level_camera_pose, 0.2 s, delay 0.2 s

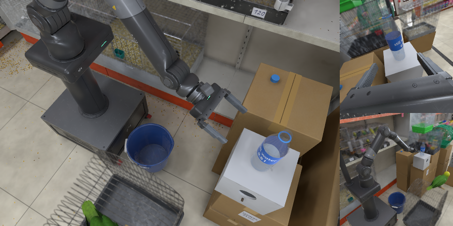R 169 615 317, 75 37 -54, -59 1 -81, 110. Camera 1579, -2 86 50, 100 2 0
R542654329575537446441501419110

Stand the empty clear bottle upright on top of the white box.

done
